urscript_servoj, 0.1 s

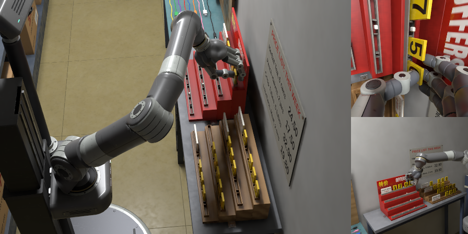R joints 32 47 100 100 -110 98 47, 621 246 186, 57 -2 -82, 82 -3 57, 0, tips 0 5 166, 30 31 178, 0 27 181, -30 31 178. Torso joints 550. Camera 291 -1091 1448, 7 68 -73, 99 -12 -2
servoj([0.5518, 0.8231, 1.7444, 1.7419, -1.9162, 1.7154, 0.8164])
rq_move(255)
set_thumb([0.000, 0.005, 0.166])
set_index([0.030, 0.031, 0.178])
set_middle([0.000, 0.027, 0.181])
set_ring([-0.030, 0.031, 0.178])
set_torso([0.550])

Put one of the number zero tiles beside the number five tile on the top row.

servoj([0.5522, 0.8235, 1.7447, 1.7411, -1.9152, 1.7157, 0.8150])
set_thumb([0.000, 0.000, 0.170])
